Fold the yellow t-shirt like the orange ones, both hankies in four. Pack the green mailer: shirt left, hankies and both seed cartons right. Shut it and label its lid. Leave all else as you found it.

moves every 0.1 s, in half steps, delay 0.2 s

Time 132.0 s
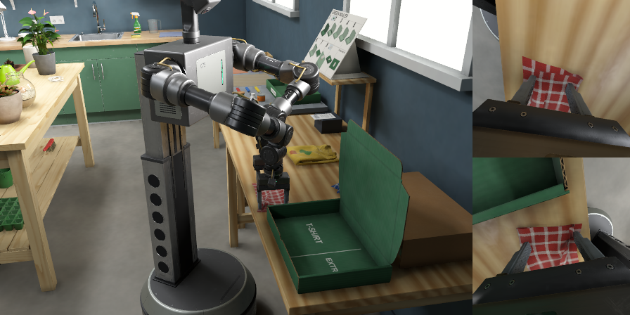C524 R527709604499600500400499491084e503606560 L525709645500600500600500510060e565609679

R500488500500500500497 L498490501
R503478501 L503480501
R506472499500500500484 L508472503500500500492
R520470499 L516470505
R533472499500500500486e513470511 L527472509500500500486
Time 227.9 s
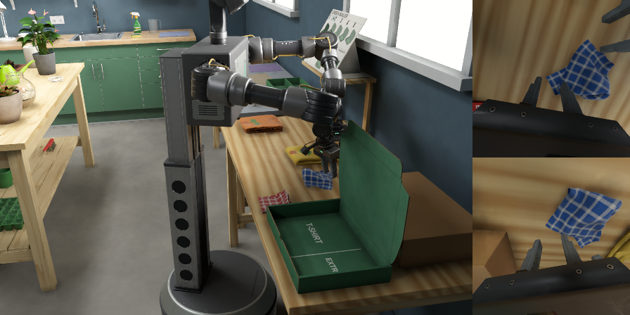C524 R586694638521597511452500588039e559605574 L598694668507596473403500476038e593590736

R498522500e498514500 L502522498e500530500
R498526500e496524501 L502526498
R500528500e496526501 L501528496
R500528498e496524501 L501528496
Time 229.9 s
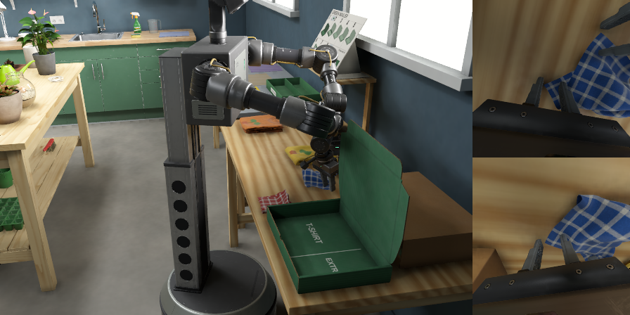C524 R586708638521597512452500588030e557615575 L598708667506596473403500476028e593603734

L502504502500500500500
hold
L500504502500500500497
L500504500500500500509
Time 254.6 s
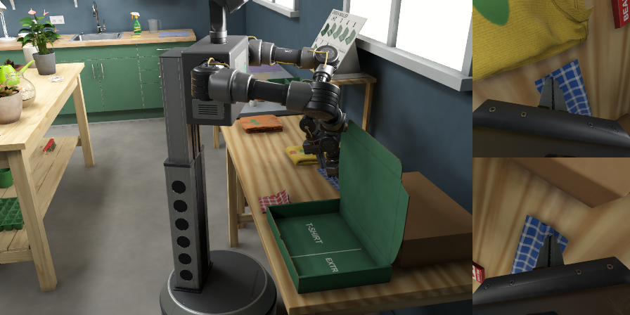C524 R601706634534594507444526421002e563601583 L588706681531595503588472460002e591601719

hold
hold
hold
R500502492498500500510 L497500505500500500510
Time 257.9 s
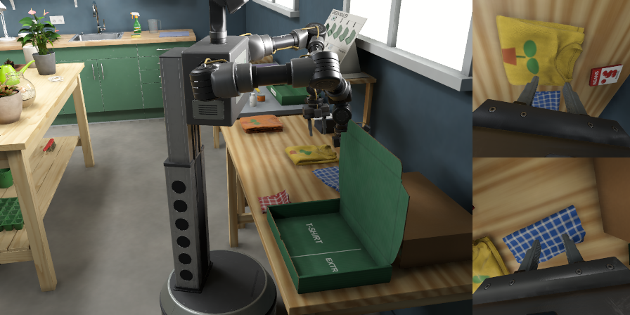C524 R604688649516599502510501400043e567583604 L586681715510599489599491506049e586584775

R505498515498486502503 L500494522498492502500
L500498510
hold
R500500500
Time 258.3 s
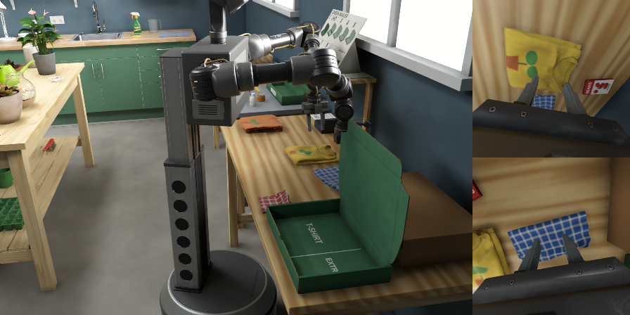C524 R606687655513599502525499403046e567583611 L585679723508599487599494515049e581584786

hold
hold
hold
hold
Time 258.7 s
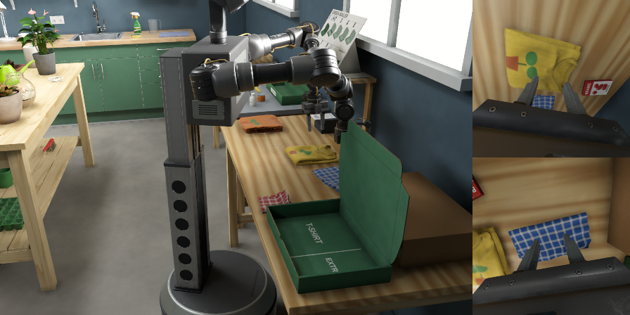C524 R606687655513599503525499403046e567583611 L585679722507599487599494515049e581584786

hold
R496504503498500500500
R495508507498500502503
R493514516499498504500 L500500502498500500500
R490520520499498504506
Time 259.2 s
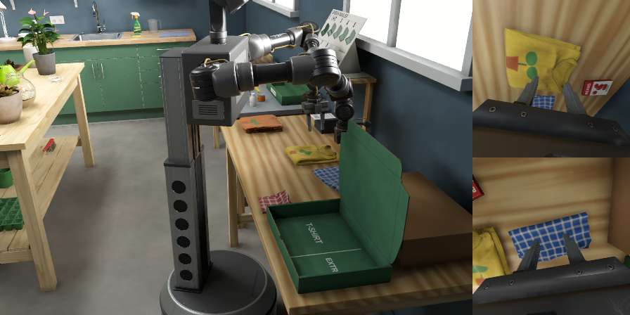C524 R605687655513599502525499403046e567583613 L585679722507599488599494515049e581584786

R485526526499498506500e502534520
R484528530499498506504e502542520 L498498498
R484530530500498508500e499542527
R484532532498498509504
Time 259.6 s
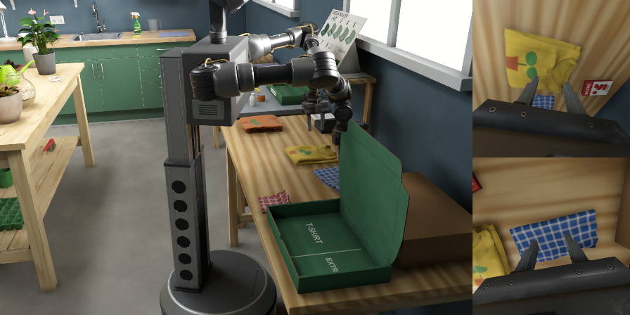C524 R603692660509600501526499403056e567590617 L585679723507599487599495515049e581584787

R482532534498498509500
R484532532500498508500e497542533
R487534525499498506500e495546527
R489538518499498504500e493548524
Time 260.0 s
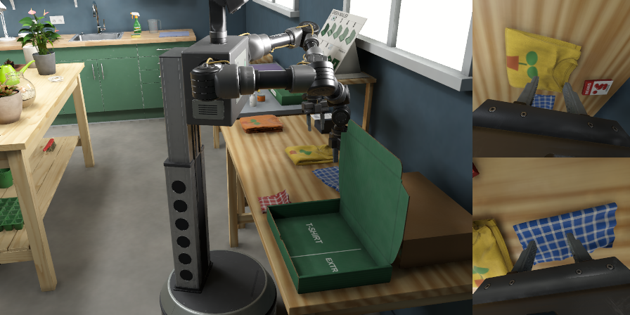C524 R600698667503600500528499404060e567597624 L585679723507599487599495515049e581584787

R494536509e493544514
R497532505500500500503 L500500500
R498526502
R500518500
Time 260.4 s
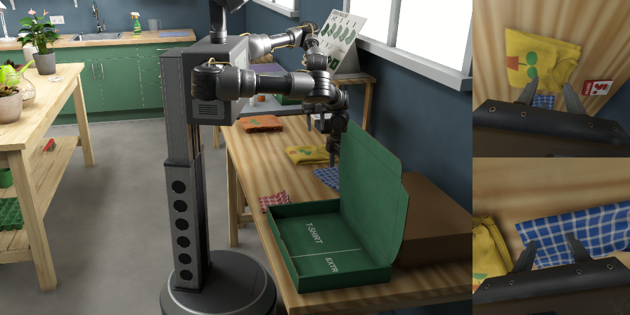C524 R598706670500600500529500404060e565606628 L585679723507599487599495515049e581584787

R500508500
hold
R500502500500500500497
hold
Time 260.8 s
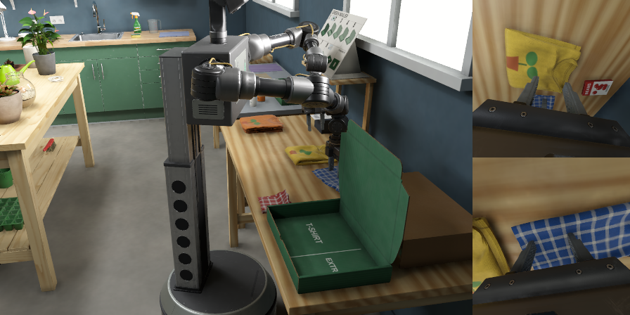C524 R598709670500600500529500404063e565608628 L585679723507599487599495515049e581584787

hold
hold
R500502498
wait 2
R502502500500500500503
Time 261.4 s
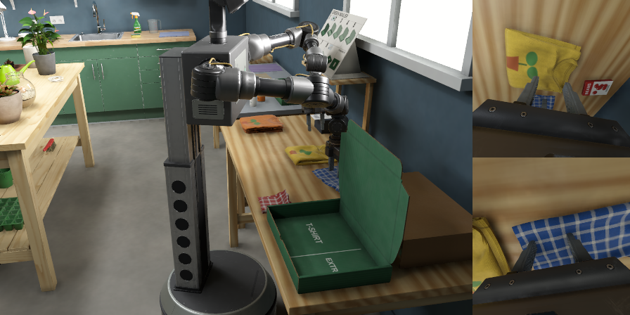C524 R598709670500600500529500404060e565608628 L585679723507599487599495515049e581584787

R504502501
R507502503
R507502505500500500497
R509502506
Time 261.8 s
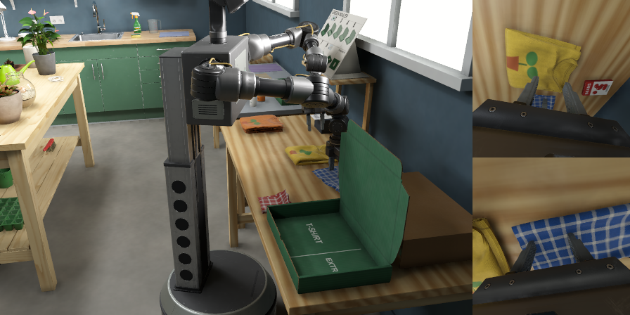C524 R598709670500600500529500404063e565608629 L585679723507599487599495515049e581584787

R509502506
R509502504
R509502504
R509502504e496512513
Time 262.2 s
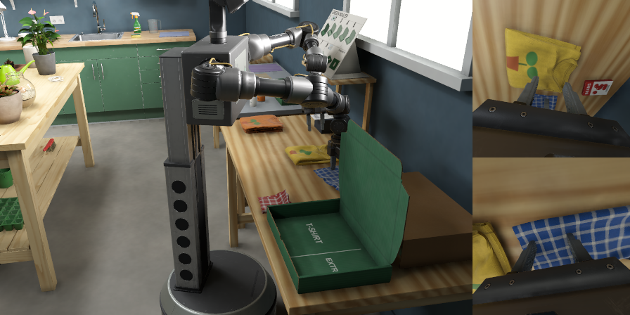C524 R600709672500600500529500404060e564609632 L585679723507599487599495515049e581584787

R507502507e497516515
R507502505500500500503
R505502503
R502502502
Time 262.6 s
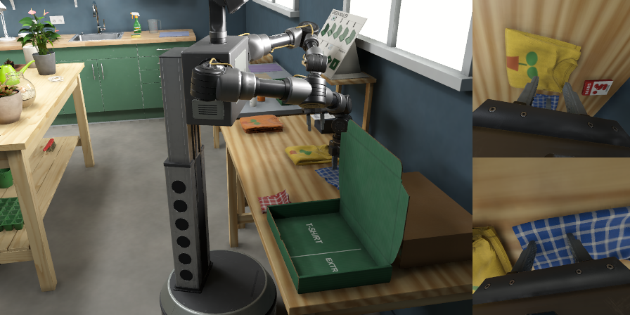C524 R602709673500600500529500404060e563611634 L585679723507599487599495515049e581584787

R502502502500500500497
hold
R500502500
hold
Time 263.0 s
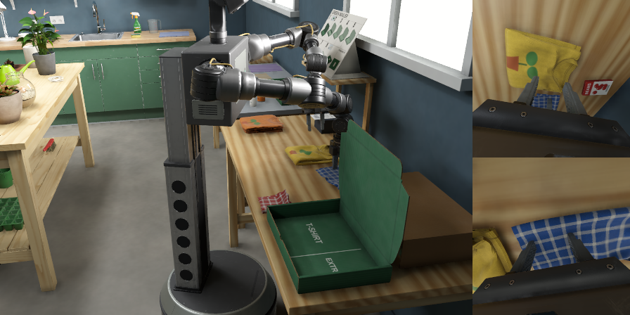C524 R603709673500600500529500404060e563611635 L585679723507599487599495515049e581584787

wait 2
R498492500 L501502496
R498482500500500500503 L500502490500500500496
R499470496 L498504482
R500462488500504500494 L497506476502502500495
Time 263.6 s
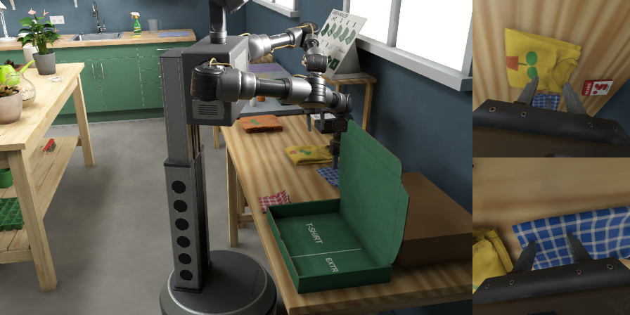C524 R602707673500600500529500404062e564609634 L585680722507599487599495515048e581584786

R498462472501516496500 L496510462504510499500
R495468456503528493487 L496514448507520496500
R495474444504534491500 L496516442509524494500e535498411
R494476438504536491494 L496516440509526494495e531500410
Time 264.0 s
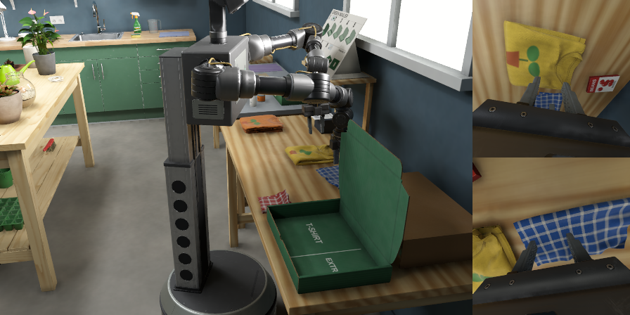C524 R602701669502600500522500402052e565605628 L585681716507599488599494510043e584585780

R493478436504536491500 L496516442509526494500
R494480438504536491496 L495516444509524496500
R494482440504536491500 L497518445509524496500
R492488440505536493500 L495520444509524496500
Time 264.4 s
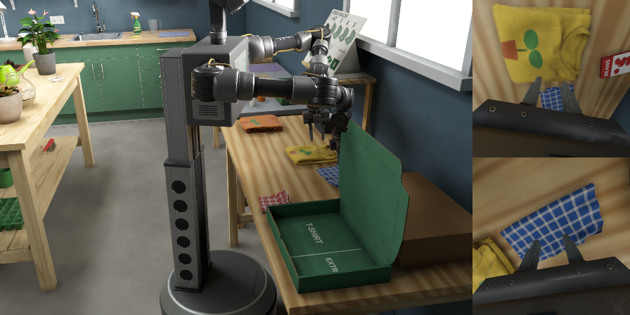C524 R601695655510599502493503400040e567602605 L584685702510599494599490489038e592586757

R492494440505536495500 L494522442507522496500
R490498443507536494497 L494522442507518496500
R491500445507536494500 L495524444507518496500
R493500446507536496500 L495524446505518497500e498514421
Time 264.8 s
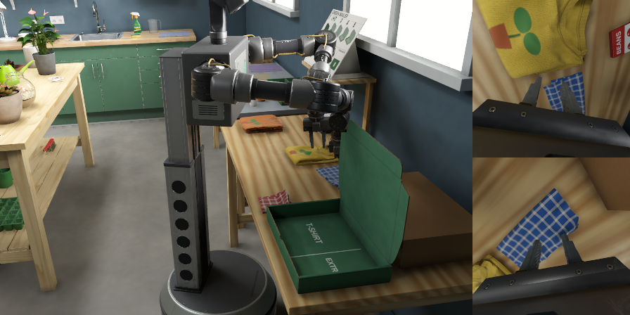C524 R599694643516599503468508406037e565603590 L583690691511599498596489473038e593589740

R494500452505532497500 L494522452505516497500
R494502460504526497500 L496520462505514497500
R494504471504520497500 L496514472504510499500
R498500480504514497500 L498508480502508500500
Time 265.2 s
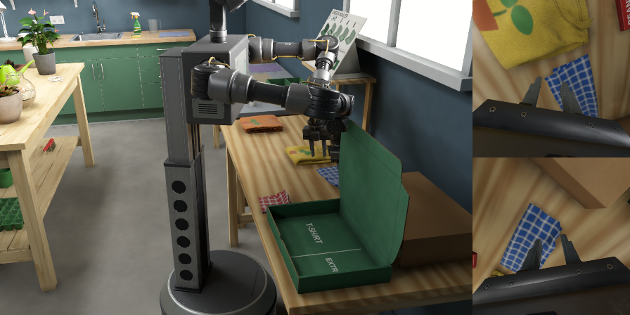C524 R598694633519598503447513416037e561604580 L582695681513599502592488462038e593592726

R498500490 L500504488
hold
R500500500 L500500500
hold
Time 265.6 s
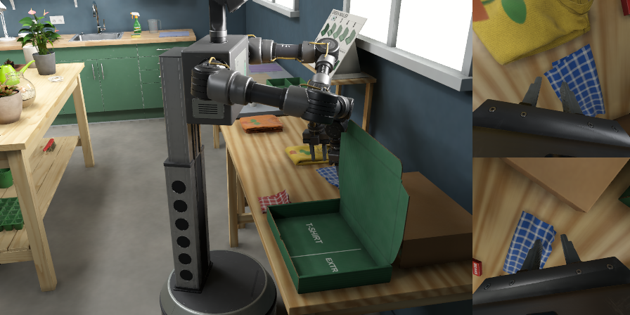C524 R597694630521598503442515420037e560605576 L582696678513599502590489458038e592593723

hold
R500504500500504502497 L500504500
R500508500501508504500 L498510500503500504500
R498512502501512504500 L498518500505500505500
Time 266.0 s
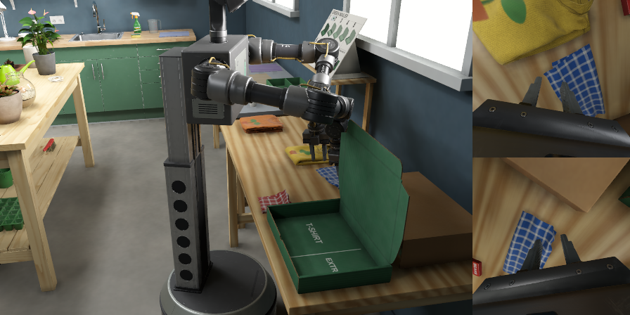C524 R597694630520598503441515420037e560605577 L582696678513599502590489458038e592594723

R499516504501516506496 L500522500506500507500
R499522504504522507500 L498528500506498509500
R499526504504524507500 L498532500508498511500
R499530504503518505500 L498532500
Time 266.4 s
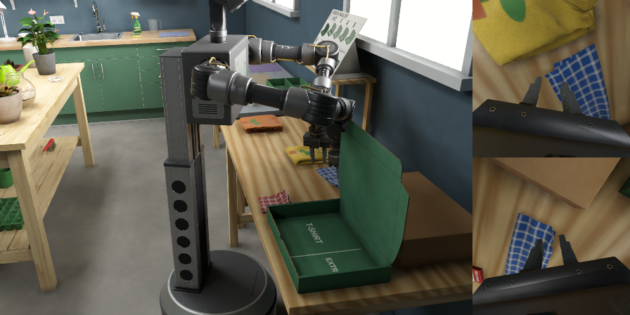C524 R597698631516599502432513428031e560608579 L582701678508599506591495458038e592597721

R499532504501512504500 L500530498505500505500
R500530502 L500526500
R500524502 L500518500
R500520500 L498514500
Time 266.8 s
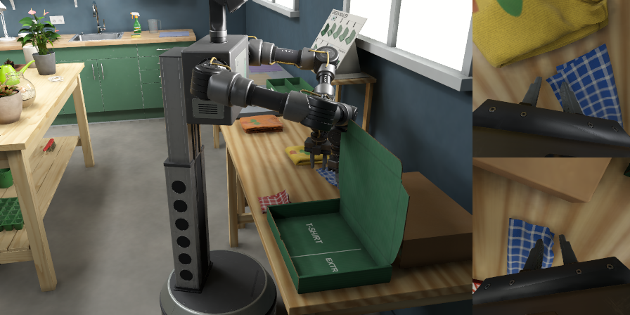C524 R597704631514599502425511435031e560612582 L582707678504599510591501459038e591602718

R500514500 L500510500
L500504500
hold
hold
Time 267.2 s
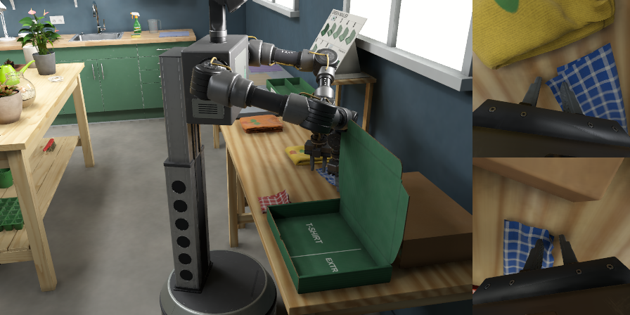C524 R597707632514599502425512435031e560614582 L581708678504599510591500459038e590604718

R500500498500500500495 L500504500500500500494
hold
R500500500
hold
L498504500
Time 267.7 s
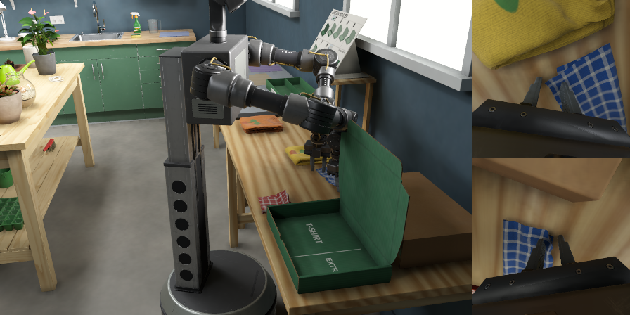C524 R597707631514599502425512435026e560614582 L582708678505599510591499459032e590604718

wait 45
R500500500500500500497 L498504500500500502493
hold
hold
hold
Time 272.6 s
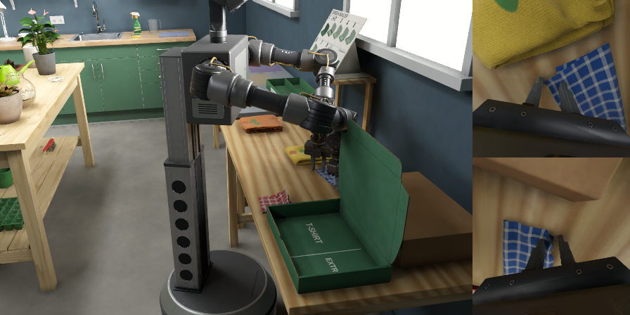C524 R597707631514599502425512435023e560614582 L582708678505599510591499459032e590604718

R500500500500500500496 L498504500500500502497
hold
hold
R500500500500500500496 L498504502500500502494
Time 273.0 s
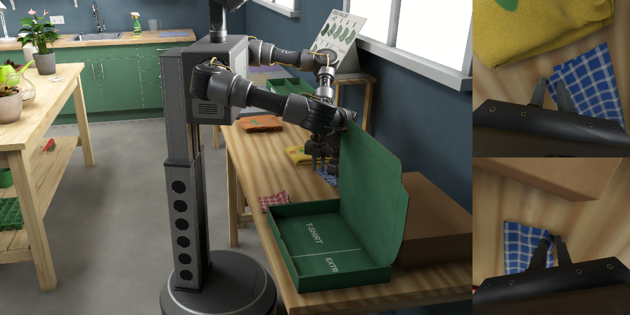C524 R597707631514599502425512435019e560614582 L582708678505599509591499459022e590604718

hold
hold
hold
R500500500500500500496 L498504502500500500496
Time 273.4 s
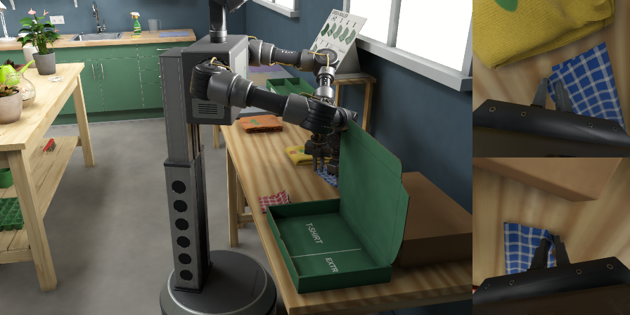C524 R597707631514599502425512435015e560614582 L582708677504599509591500459016e591604719

hold
hold
hold
R500500500500500500497 L498504500502500502496
hold
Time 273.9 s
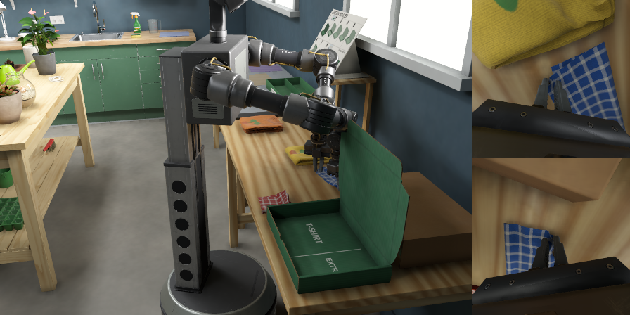C524 R597707631514599502425512435011e560614582 L582708678505599509591499459013e591604719

R500500500500500500503
hold
R500500500500500500497 L498504502500500502497
R500500500500500500497
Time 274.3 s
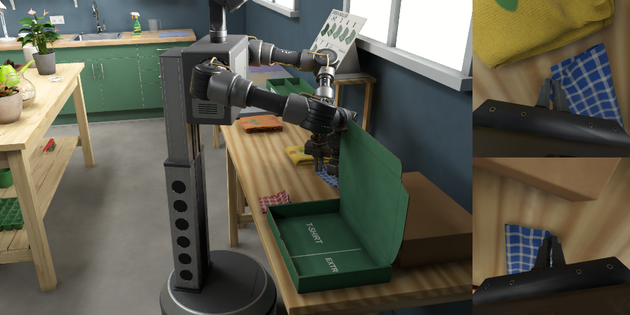C524 R597707631514599502425512435006e560614582 L582708678505599510591500459008e590604718

L498504502500500500506
R502500500500500500505
hold
R500500502
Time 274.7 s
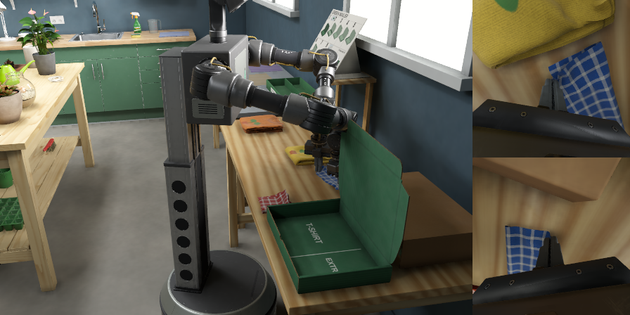C524 R597707631514599502425512435004e560614582 L582708678505599509591500459002e590604718

R500500502500500500495 L500504500500500502495
hold
hold
hold
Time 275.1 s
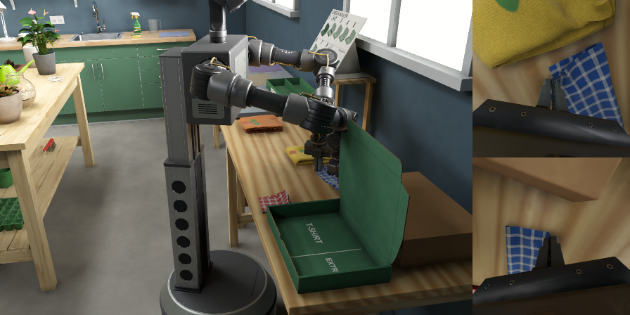C524 R597707631514599502425512435004e560614582 L581708678504599509591500459003e591604719

hold
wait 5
R500496500 L500500502
R502492500 L502494502
R504486501 L507486503
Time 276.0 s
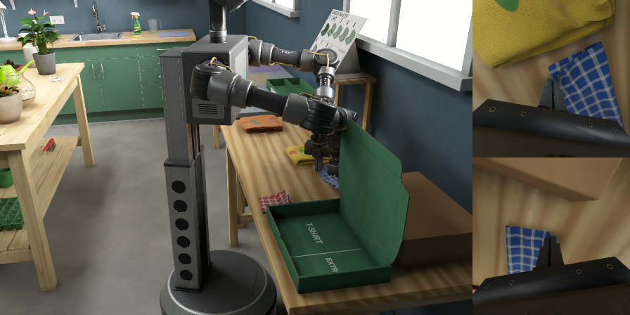C524 R597707631514599502425512435002e560614582 L581708678504599510591500459002e591604719

R504482501 L509478502
R509476502500502500500 L511474504498500498500
R513472502502502500500 L513470505495498497500e506474519
R515470505504504497500 L518470509493494497500e507470525
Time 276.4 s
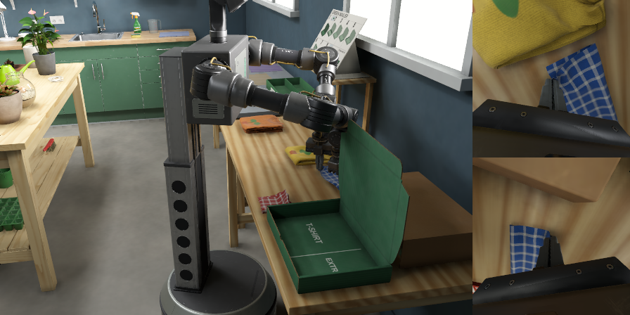C524 R598703632514599502425512435002e560612582 L583705678504600509591500459002e591601720

R518472507504506497500e504480497 L522472508489492496500
R520472506504508497500e504482501 L522474508487492496500
R522472508504508497500e505480505 L522472508487492496500
R522472508503508495500 L524474507489492494500
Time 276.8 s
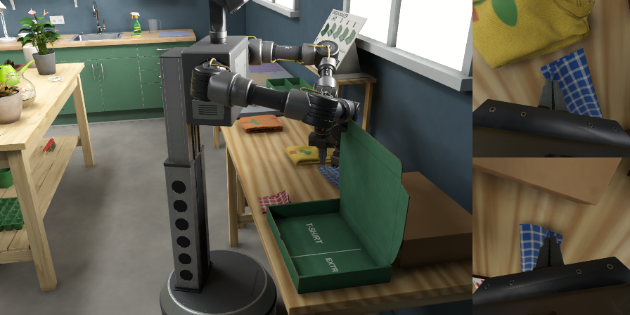C524 R602697633516599504422515439002e561608582 L587699680507600502593495463002e593595727

R522472506503506495500 L522474508489492494500
R517476505504506497500 L520478508489494496500
R515480503504506497500 L518480507491494496500
R511486504504504497500 L513486504493496497500
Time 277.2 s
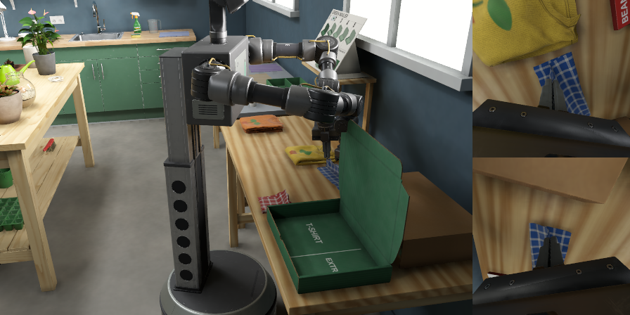C524 R606692634518598505420518443002e562605582 L592693681510599495594489469002e593592736

R509490502 L509490502496496499500
R504494501502502500500 L504494501498498498500
hold
hold
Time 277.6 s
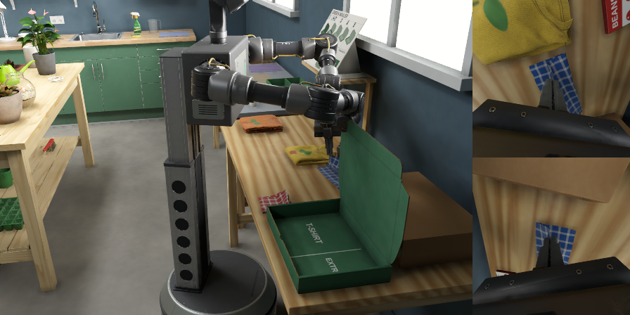C524 R608689635520598507419520445002e562604582 L594691682511599492595487472002e594591739

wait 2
R504498501500502498500 L502498502498498500500
R509496502502502498500 L507494505498494498500
R513492505504504497500 L514490507495490497500
R516490507504506497500 L518488509495488497500
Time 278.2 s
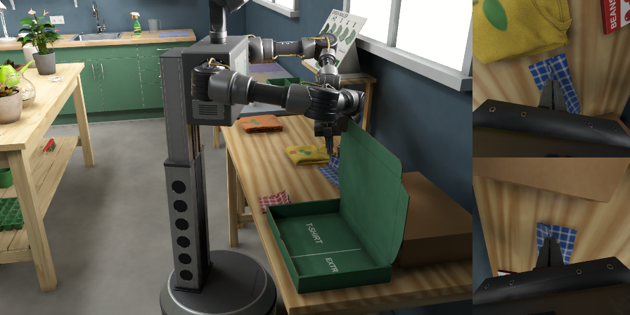C524 R609689635521598507419521446002e562604582 L595690682512599491595486473002e594591741

R522488508505508497500 L521484512493486497500
R526486509505510495500 L525482513493484495500
R529486511505510495500 L529482514491482496500
R529488511507510494500 L532484516491480496500
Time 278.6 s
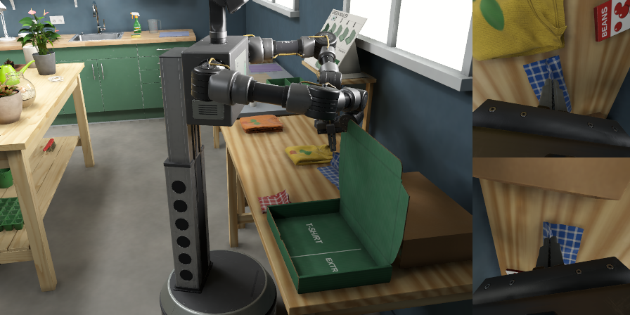C524 R613687636523597509416525451002e562603583 L599687685516598488597482483002e593589746

R531492510507510494500 L534488516493482493500
R533496512507510494500 L535492513494482493500
R533500512507508494500 L535498513494484493500
R533502510507508494500 L535502513493484493500
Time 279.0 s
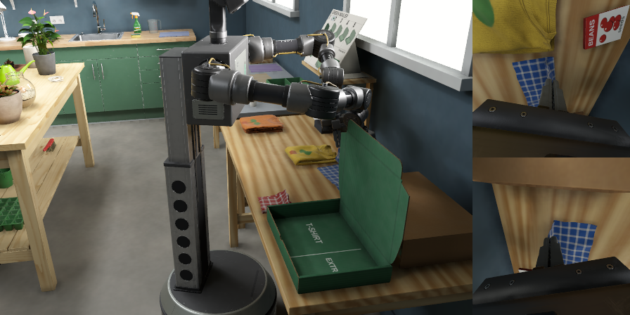C524 R620685639527595512414530458002e563604585 L606685688521597485598478497002e593589752

R529502511507508494500 L531502512495486495500e498502513
R522500510505506495500 L526502509495488495500e498500511
R517500505504504497500 L520500506497492496500
R511500502504504497500 L513500504498494498500
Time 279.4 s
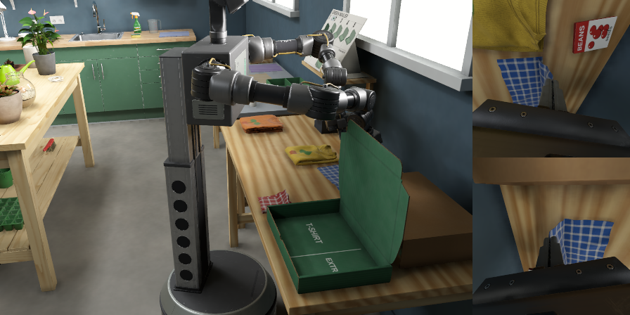C524 R626685641531594515413534464002e564605588 L613685690526595484596475508002e592590755

R507500503 L506500501
hold
hold
hold
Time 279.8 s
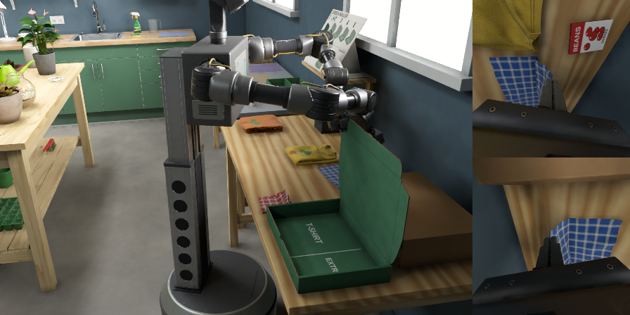C524 R627685641532593515413536466002e564606588 L614685691528595483596474511002e592590756

hold
R500504500 L502504500
R502508500498498500500 L504510501502502500500
R504514501498498498500 L504516501504502499500
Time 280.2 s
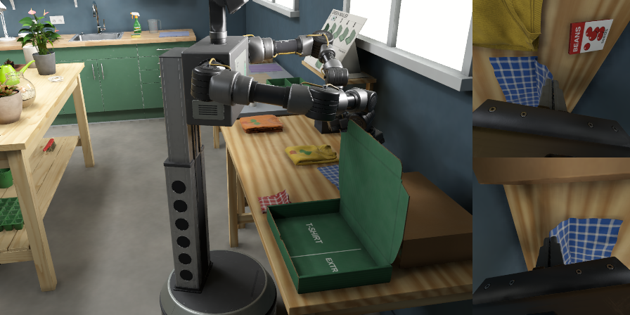C524 R627686641532593515413536466002e564606588 L615686691528595483596474511002e592590756

R504518501497498496500 L504520501506502499500
R496522499495494497500 L498524500508506498500
R487520496493490497500 L489524498508508498500
R476514495493490497500 L478518494508510498500
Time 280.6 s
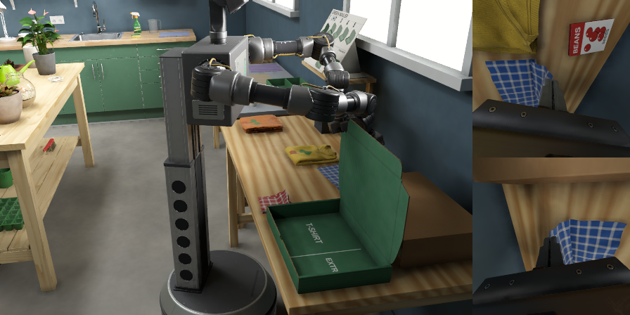C524 R628689641533593514414536463002e564608589 L615690691528595486596473507002e593593753

R470510492491490498500 L470512492510510500500
R467508490492488500500 L465508491510512500500
R467508488492488500500 L465510491508512500500
R465510491494490499500 L468512492508510498500
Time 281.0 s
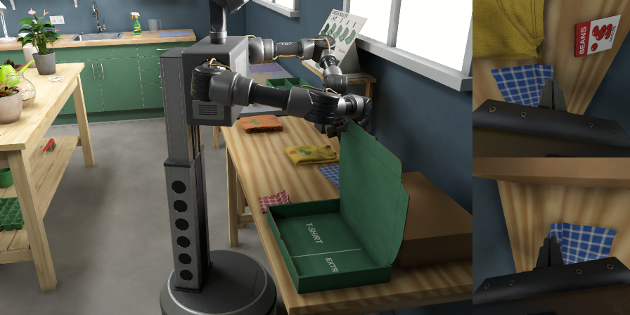C524 R622692640534594511418535454002e563609586 L610693689527596490596473498002e593594748

R468512492494490499500 L470512494508508498500
R468514492494490501500 L470512492508510498500e501498465
R468516492494490499500 L472512491508510498500e501498465
R467516490494492499500 L472512491508508498500e500508467
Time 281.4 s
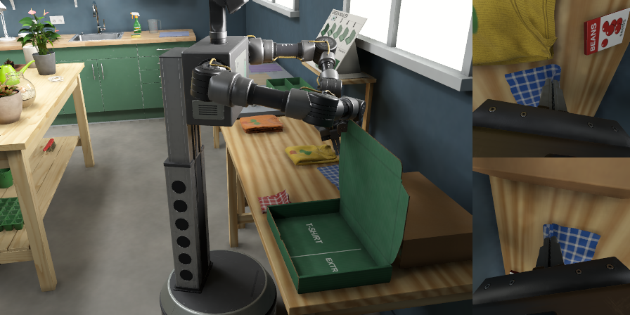C524 R616694638533594509422533447002e561609583 L603695688527596493595472490002e594595742

R470516492494492499500 L470516494508508500500e500510469
R470518492494492499500 L472516493508508500500e500510467
R472518493494490499500 L474516493508508498500
R472522491494490499500 L474518493508510498500
